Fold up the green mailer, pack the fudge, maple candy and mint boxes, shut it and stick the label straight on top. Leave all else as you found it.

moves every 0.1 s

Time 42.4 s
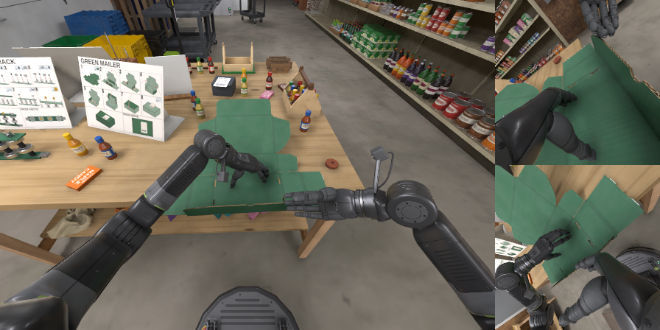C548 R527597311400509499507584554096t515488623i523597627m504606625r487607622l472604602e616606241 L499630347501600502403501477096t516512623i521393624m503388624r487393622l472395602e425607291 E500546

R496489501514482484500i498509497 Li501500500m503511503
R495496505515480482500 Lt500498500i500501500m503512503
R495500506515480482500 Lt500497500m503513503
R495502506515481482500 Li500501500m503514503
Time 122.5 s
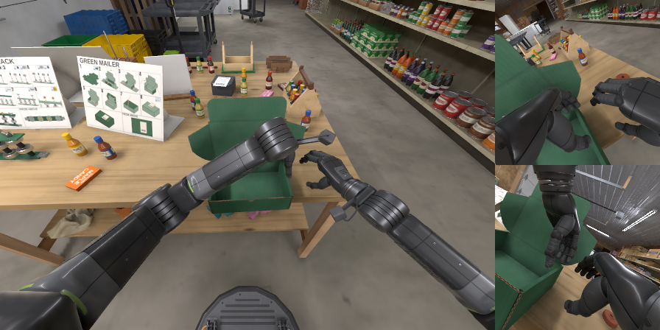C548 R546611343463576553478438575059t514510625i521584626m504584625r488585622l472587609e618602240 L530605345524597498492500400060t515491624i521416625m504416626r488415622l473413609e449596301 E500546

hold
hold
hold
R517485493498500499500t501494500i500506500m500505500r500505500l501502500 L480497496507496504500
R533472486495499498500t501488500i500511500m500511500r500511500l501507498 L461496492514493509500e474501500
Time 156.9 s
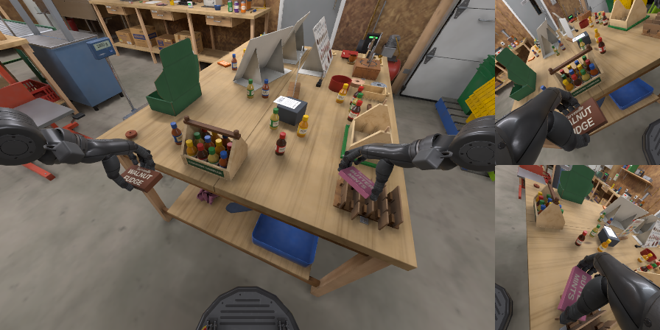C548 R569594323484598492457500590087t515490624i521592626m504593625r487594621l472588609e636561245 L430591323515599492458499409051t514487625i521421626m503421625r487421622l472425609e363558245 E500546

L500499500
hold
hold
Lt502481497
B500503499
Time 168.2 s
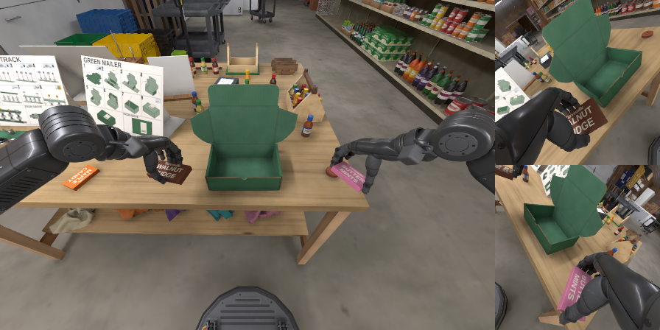C548 R566596329489599494448500586087t515490624i521591626m504592625r487594622l472588609e632571253 L449595331512599496468500405051t515487625i521421626m503421625r487421622l472425609e371571265 E500546

R493504516502493497500 L549508521503492503500
R493504515502493497500 L548507520503492503500
R492504515502493498500 L548507521503492503500
R493504515502493498500 L548508521503493503500
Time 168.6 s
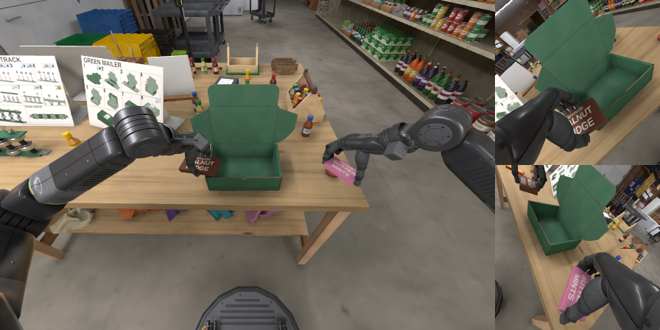C548 R564598336493600495440500580087t515490624i521591626m504592625r487594622l472588609e628577261 L468598341508600501479503402051t515487625i521421626m503421625r487421622l472425609e388579286 E500546

R493504516503493497500 L549509521503493503500e550507538
R493504516503493497500 L548508520503492503500e551503534
R492504515503493497500 L547507520503492503500
R492503515502492497500 L548508520503492503500
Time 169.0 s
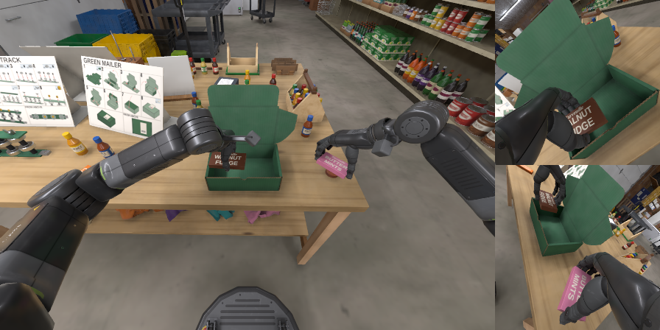C548 R561601343497600498432500574087t515490624i521591626m504592625r487594622l472588609e623580268 L487602350503600505489505401051t515487625i521421626m503421625r487421622l472425609e408582300 E500546

R493503513502493497500 L545507519503493503500
R495501509 L529504512
hold
hold
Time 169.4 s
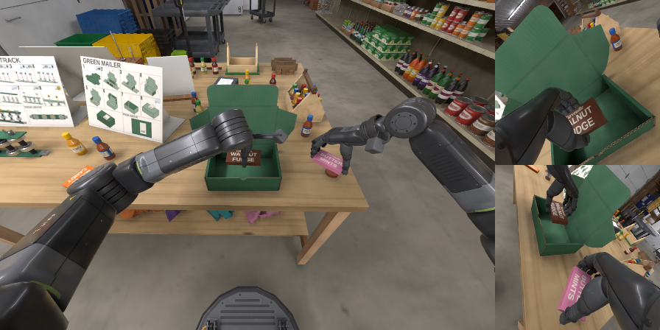C548 R559602346499600499429500570087t515490624i521591626m504592625r487594622l472588609e619582272 L497604354500600507494507400051t515487625i521421626m503421625r487421622l472425609e422582305 E500546

L497498498
hold
L500499499500500500500
L500502501
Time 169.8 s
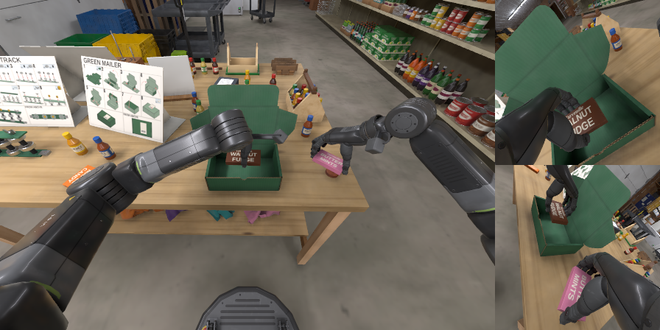C548 R560601346499600499429500570087t515490624i521591626m504592625r487594622l472588609e620582272 L497604354500600507494507400051t515487625i521421626m503421625r487421622l472425609e422582305 E500546

R499499499500499500500 L500515509496500500500
L499530516493500500500
L499542514494500500500e504512496
R499498499 L499545506e500516493
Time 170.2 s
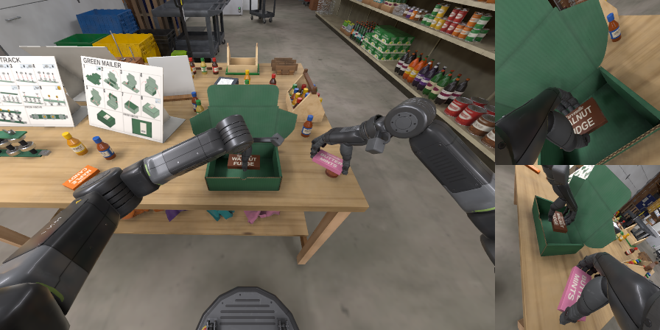C548 R560602346499600499428500570087t515490624i521591626m504592625r487594622l472588609e620582272 L497617359500600500494500400051t515487625i521421626m503421625r487421622l472425609e423585304 E500546

L499539500500500500500
L498530499
L498521499
L499515499
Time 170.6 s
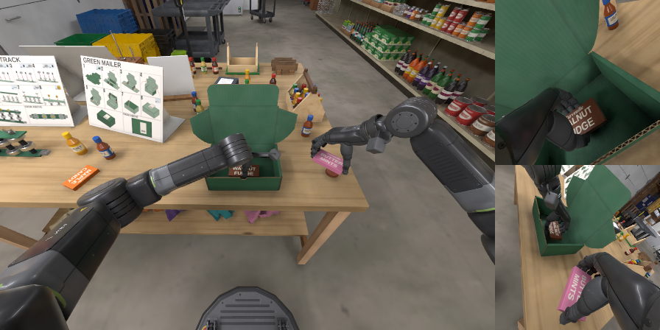C548 R560601346499600499428500570087t515490624i521591626m504592625r487594622l472588609e620582272 L497628359500600500494500400051t515487625i521421626m503421625r487421622l472425609e423590301 E500546

L499508499
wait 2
Lt501486498i500507499m500504499
L499499499t500495500i500502500m500501500r500501500
L499498499t500501500i500499500m500499500r500499500l500499500
Lt500501500i500499500m500499500r500498500l500498500
Ri499489500r501499500 L499497499t500502500i500498500m500498500r500498500l500497500
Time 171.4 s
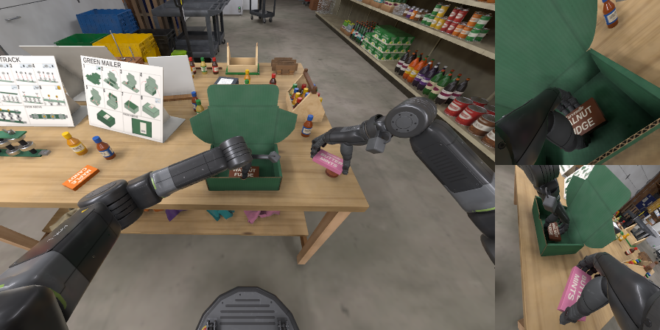C548 R560601346499600499428500570087t515490624i521591626m504592625r487594622l472588609e620582272 L497630359500600500494500400055t515489625i521420626m503420625r487419622l472424609e423591301 E500546

L499496499t500502500i500498500m500498500r500497500l500497500
L499493499t500505500i500494500m500495500r500494500l500493500
L499488499t500509500i500490500m500490500r500489500l500485499
L499476499t500509500i500490500m501489500r500489500l500486498
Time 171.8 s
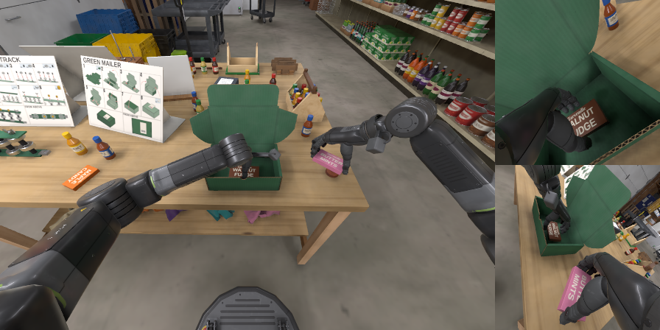C548 R560601346499600499428500570087t515490624i520591626m504592625r488594622l472588609e620582272 L497626359500600500494500400070t515496625i521411626m503412625r487410622l472410609e423591301 E500546

L500464499
L500453496501500500500l500497499e501478511
L497448492502499500500l500498499e497476510
L482455487504497500500
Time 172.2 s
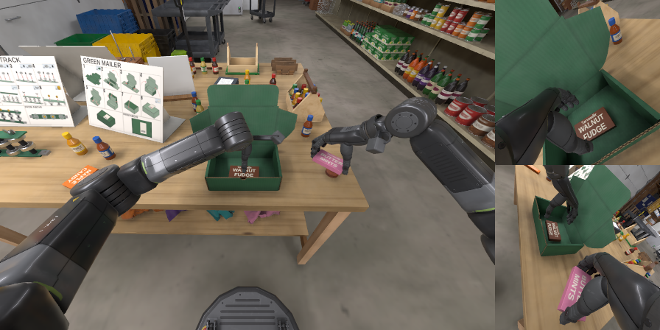C548 R560601346499600499428500570087t515490624i520591626m504592625r488594622l472588609e620582272 L496608357500600502495502400079t515500625i521407626m504406625r487406622l472406608e423583305 E500546

L465471484505495500500t500499500
L450486488504493500500
L442493494501492499500
L440497498499492499500
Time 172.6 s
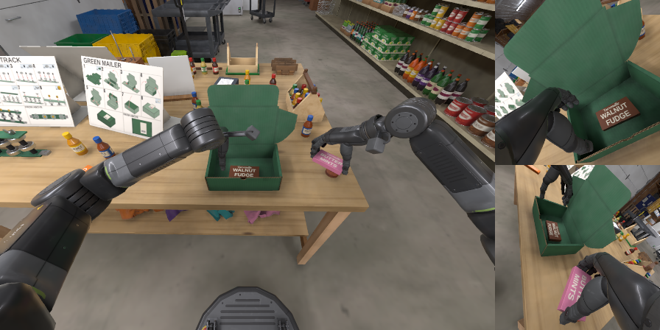C548 R560601346499600499428500570087t515490624i520591626m504592625r488594622l472588609e620582272 L477603354501600506504506400078t515500625i521407626m504406625r487406622l473407608e409582300 E500546

L440498499499492500500e457494477
L440497499500492500500
L439496498500491500500
L440497498499491500500
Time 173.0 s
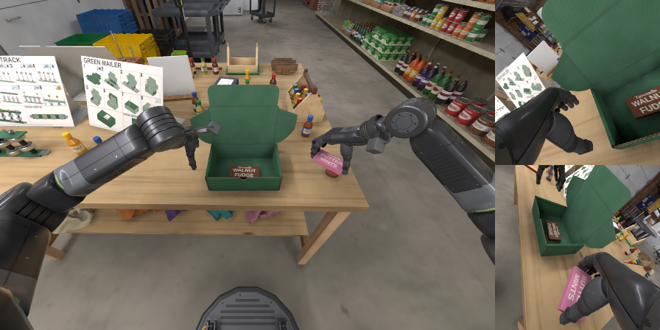C548 R560601346499600499428500570087t515490624i520591626m504592625r488594622l472588609e620582272 L453602353500600506516506401078t515499625i521407626m504406625r487406622l473407608e392580290 E500546

L440497498499491500500
L440498499499490500500
L440498500500488500500e472488472
L441500500499486500500e476487474
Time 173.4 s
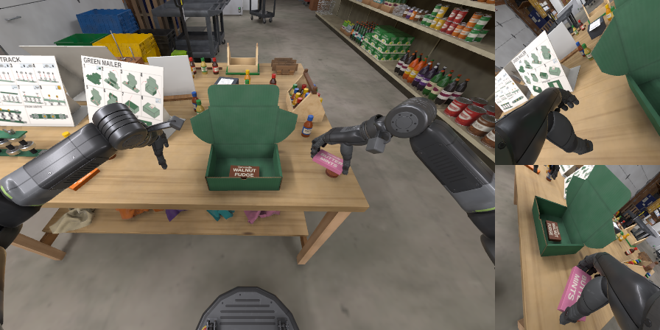C548 R560601346499600499428500570087t515490624i520591626m504592625r488594622l472588609e620582272 L429602353500600505530505405078t515499625i521407626m504406625r487406622l473407608e380576278 E500546

L441500500499484500500
L440501501499482500500
L441502501499482500500
L442502501499482500500
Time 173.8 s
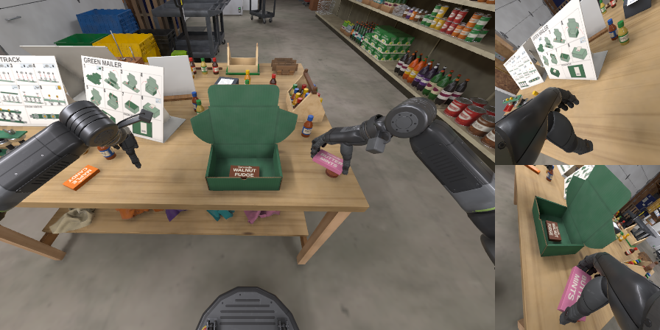C548 R560601346499600499428500570087t515490624i520591626m504592625r488594622l472588609e620582273 L406603354499600503552503415078t515499625i521407626m504406625r487406622l473407608e373573269 E500546

L440501501500482500500
L441501501500482500500
L441501501499481500500
L442501501499482499500e495492494
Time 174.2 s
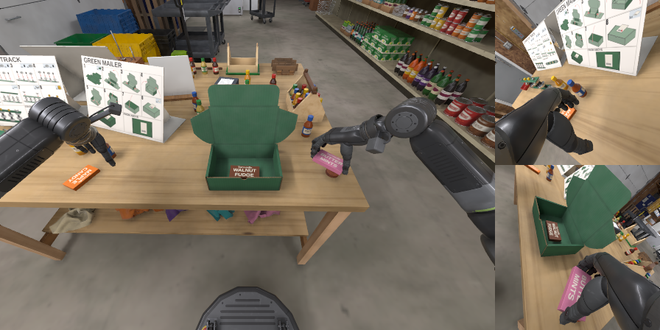C548 R560601346499600499428500570087t515490624i520591626m504592625r488594622l472588609e620582273 L382604354500600502572501431078t515499625i521407626m504406625r487406622l473407608e370570264 E500546

L441502500499482500500
L440501500500482500500
L442502501499481500500
L445507501499482500500
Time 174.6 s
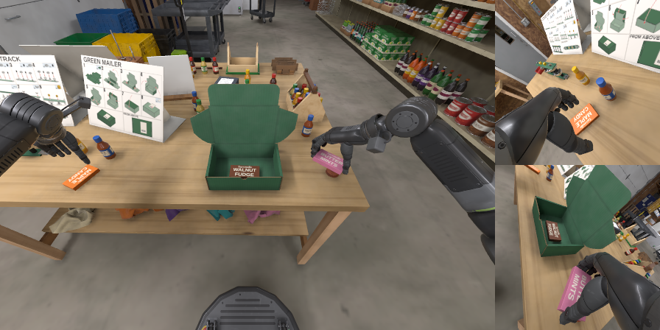C548 R560601346499600499428500570087t515490624i520591626m504592625r488594622l472588609e620582273 L359605355501600500587500451078t515499625i521407626m504406625r487406622l473407608e370568263 E500546

L451517501499484500500
L466533500500490501500
L484544500500495501500
L497534500
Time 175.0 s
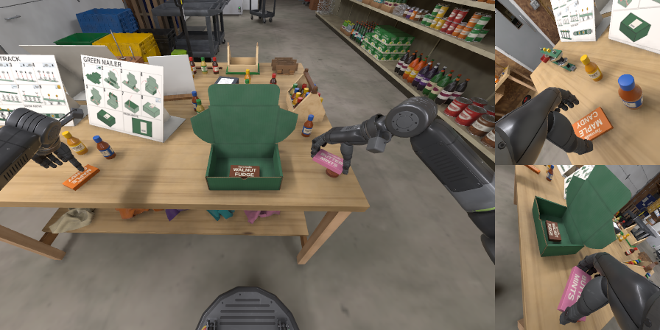C548 R560601346499600499428500570087t515490624i520591626m504592625r488594622l472588609e621582272 L347618355501600499593499462078t515499625i521407626m504406625r487406622l473407608e372572266 E500546

hold
L501500499
Ri500489500m501494500r499499500
hold
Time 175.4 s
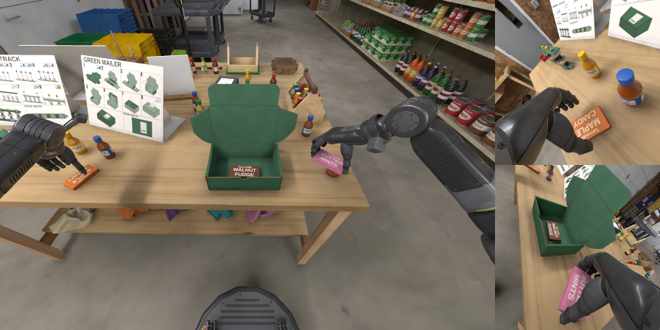C548 R560601346499600499428500570087t515490624i521591626m504592625r487594622l472588609e620582273 L346620355500600500593500462078t515499625i521407626m504406625r487406622l473407608e372573266 E500546

L501504499t500496500i500504500m500506500r500504500l500506501
L501514499t500490500i500510500m500511500r500510500l500512501
L501523499t500489500i500511500m500512500r500511500l500512500
L501526500t500490500i500510500m500512500r500511500e503506500
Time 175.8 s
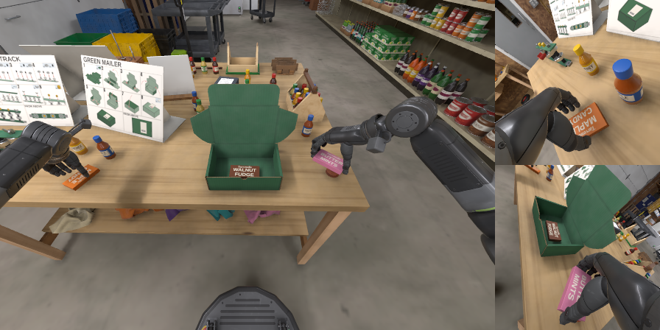C548 R560601346499600499428500570087t515490624i521591625m505592625r487594622l472588609e620582273 L346627355500600499593500462057t515490625i521417626m504418625r487416622l473421609e372575266 E500546

L501521500t500490500i500511500m500512500r500512500
Lt500496500i500505500m500505500r500507500l499504500
L501503499t500498500i500501500m500500499r500502499l499502500
Lt501490499i500502499m500500499r500501499
Lt501483498i500506499m500503499
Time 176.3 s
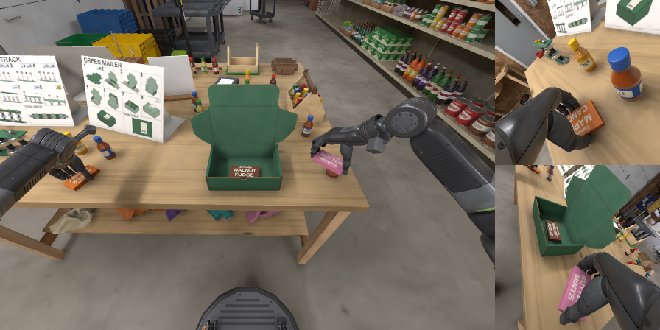C548 R560601346499600499428500570087t515490624i521591625m505592625r487594622l472588609e620582273 L346631355500600500593500462053t515489625i521421626m504421625r487422622l472424609e373576266 E500546

L501501499t501482498i500508499
Lt501482497i500511498m500507499l500502500
Ll500503500
Li499511499
Lt500482498i499510499
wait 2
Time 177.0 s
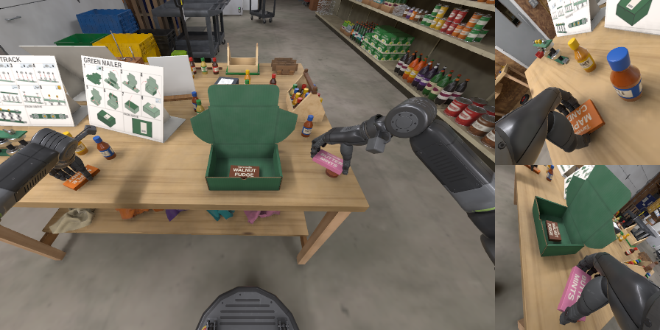C548 R560601346499600499428500570087t515490624i521591625m505592625r487594622l472588609e620582273 L346631355500600500593500462051t515488624i521422625m504422625r487422621l472426609e373576266 E500546

L501487498
L503472498
L508456499501502500500
L515450499501504500500
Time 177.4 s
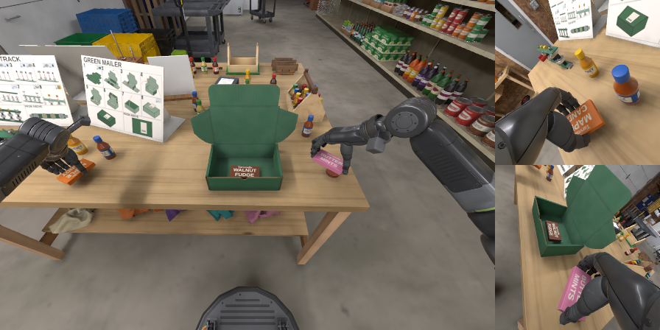C548 R560601346499600499428500570087t515490624i521591625m505592625r487594622l472588609e621582272 L349620355500600500592500461051t515488624i521422625m504422625r487422621l472427609e372573265 E500546

L524450499500506500500
L533453499500509500500
L545467498500513500500
L553481498501516500500e497495496
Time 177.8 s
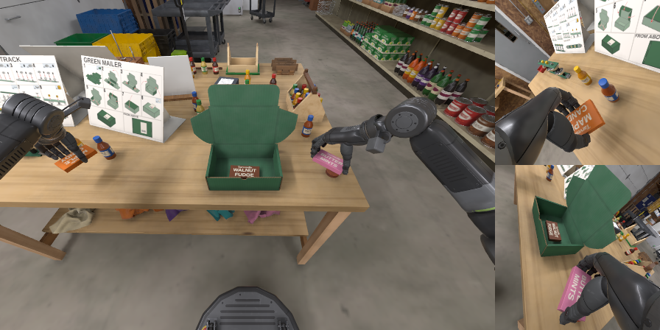C548 R560601346499600499428500570087t515490624i521591625m505592625r487594622l472588609e620582273 L363604355500600501586501448051t515488624i521422625m504422625r487422621l472427609e370569264 E500546

L558492497501518500500e498498497
L559495497501519501500
L560498497500519500500
L559497498501519500500
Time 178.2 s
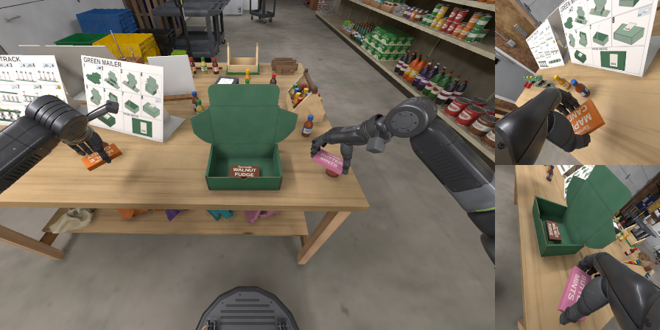C548 R560601346499600499428500570087t515490624i521591625m505592625r487594622l472588609e620582273 L386603354499600502570502428051t515488624i521422625m504422625r487422621l472427609e370569264 E500546

L560497498501519500500
L559497497501518500500
L560497497500519500500e509505515
Rt500515504m499495500r501499500 L559497497501519500500t499481497i500510499
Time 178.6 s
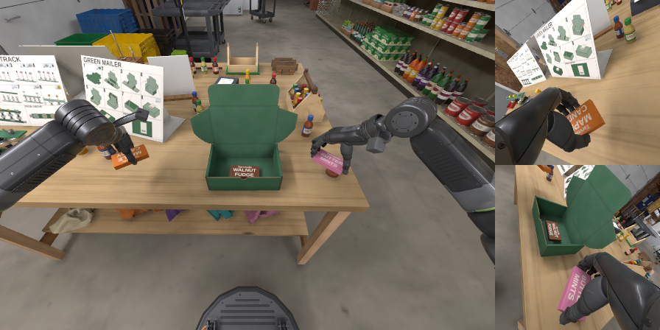C548 R560601346499600499428500570087t515490624i521591625m505592625r487594622l472588609e620582273 L409602354499600504549504413051t515488624i521422625m504422625r487422621l472427609e373572268 E500546

L559497498501519500500
L559498498501517500500
L558498498501516500500
L559498498501514500500
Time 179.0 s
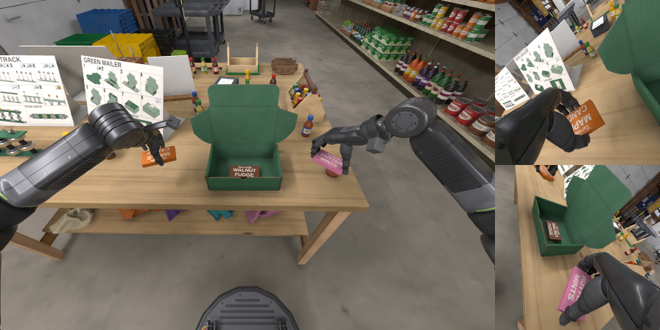C548 R560601346499600499428500570087t515489623i521591625m504592625r488594622l472588609e620582273 L432602353500600505527505404051t514488624i521422625m504422625r487422621l472427609e379576277 E500546

L558499498500512500500e526507529
L558500499500510500500
L558501499500509500500
L558501500501508500500
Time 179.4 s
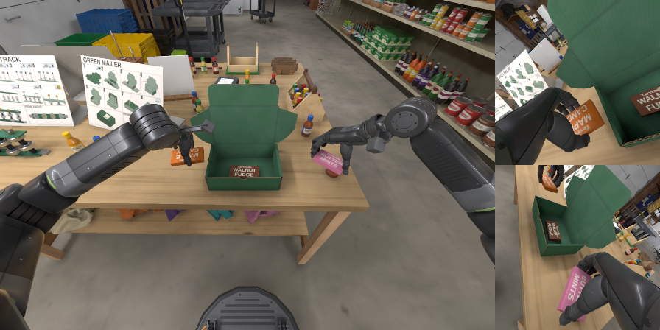C548 R560601346499600499428500570087t515489623i521591625m504592625r488594622l472588609e620582272 L455602353500600505514505401051t514488624i521422625m504422625r487421621l472427609e391579288 E500546

L559501499501508500500
L559501499501508500500e540504526
L558501499501508500500e541501524
L558501500501509500500
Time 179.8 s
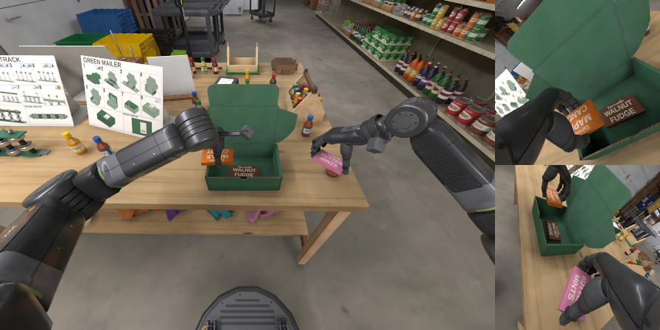C548 R560601346499600499428500570087t515489623i521591625m504592625r488594622l472588609e620582272 L479603353500600506503506400051t514488624i521422625m504422625r487421621l472427609e406581299 E500546

L557501500501508500500
L554501499500508500500
L535500499
L513499499
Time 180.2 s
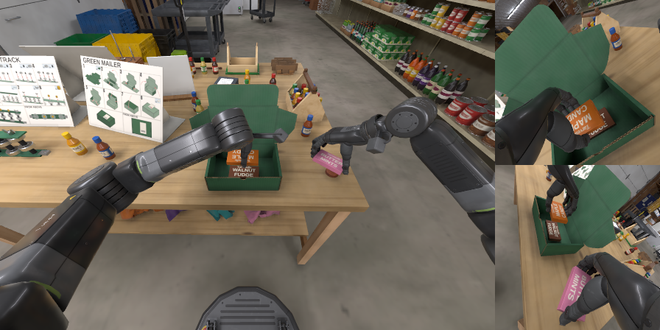C548 R560601346499600499428500570087t515489623i521591625m504592625r488594622l472588609e619582272 L497604354500600506494506400051t514488624i521422625m504422625r487421621l472427609e422582305 E500546

L499498499501500499500
hold
hold
L500519509496500500500
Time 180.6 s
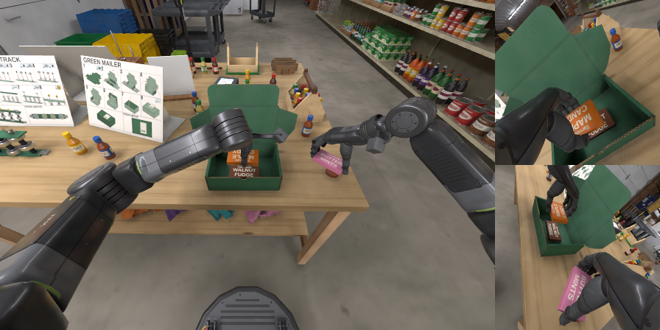C548 R560601346499600499428500570087t515489623i521591625m504592625r488594622l472588609e620582272 L497604354501600507494507400051t514488624i521422625m504422625r487421621l472427609e422582305 E500546

L500538518493500501500e505509497
L499549516494500501500t501482498e503514494
L498543506498500500500e500516492
L498533499e499515492
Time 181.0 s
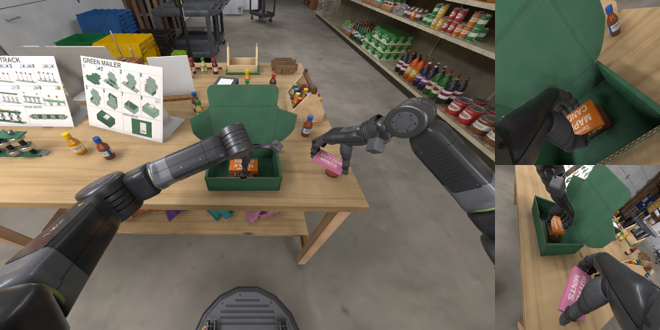C548 R560601346499600499428500570087t515489623i521591625m504592625r488594622l472588609e620582272 L497622359500600499494499400051t515488624i521422625m504422625r487422621l472427609e423587303 E500546

L499522498e499510495
L499510499
hold
hold
hold
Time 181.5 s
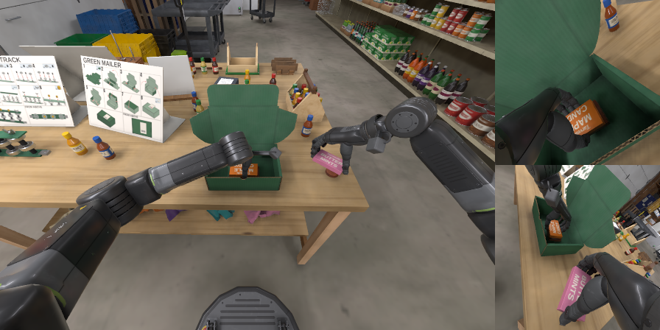C548 R560601346499600499428500570088t515489623i521591625m504592625r488594622l472588609e620582272 L497626359500600500494500400051t515488624i521422625m504422625r487422621l472427609e423589302 E500546

Rt501516504m501495500r499499500
Lt500490499i500505499m500503499r500501500
Lt499500500i500501500m500501500r500501500
L499499499t500501500i500499500m500499500r500499500l500499500
Lt500501500i500498500m500498500r500498500l500498500
Lt500501500i500498500m500497500r500497500l500497500
Lt500502500i500497500m500497500r500496500l500496500
Lt500507500i500492500m500492500r500491500l500488500
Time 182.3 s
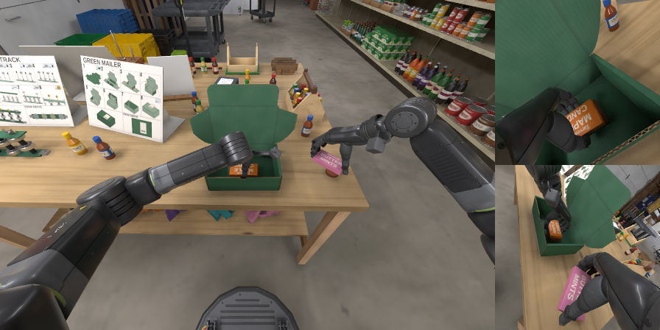C548 R560601346499600499428500570088t516489623i521591625m504592625r487594622l472588609e620582272 L497626359500600500494500400057t515491624i521419625m504419625r487419621l472423609e423589302 E500546

Lt500511500i500487500m500487500r500487500l500481498
Lt500512500i500486500m500486500r500487500l500482497
Lt500507500r500491500
Rt499515503m500495499
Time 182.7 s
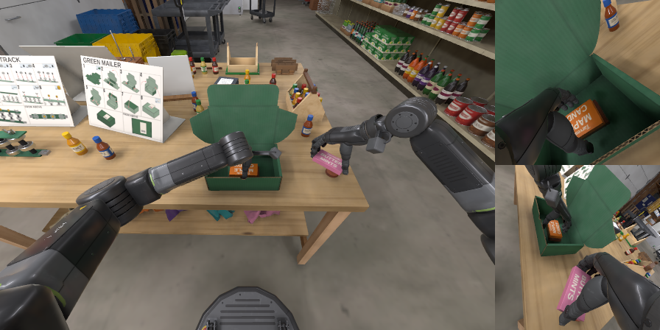C548 R560601346499600499428500570088t516489623i521591625m504592625r487594622l472588609e620582272 L497626359500600500494500400085t515503624i521404626m504404625r487404622l472404606e423589302 E500546

hold
hold
L499498500r501500500
hold
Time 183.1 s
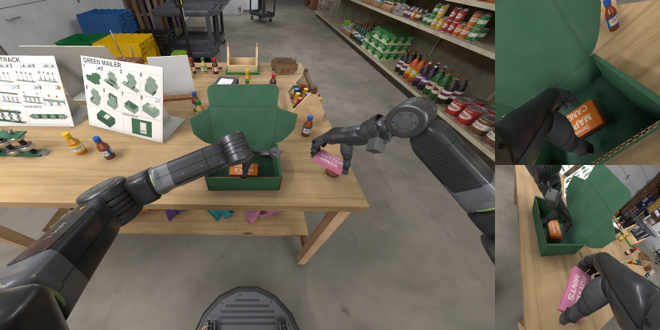C548 R560601346499600499428500570087t515490623i521591625m504592625r487593622l472588609e620582272 L497626359500600500494500400086t515504624i521403626m504403625r487402622l472404606e423589302 E500546

L499497499
hold
L499496499
L499492499
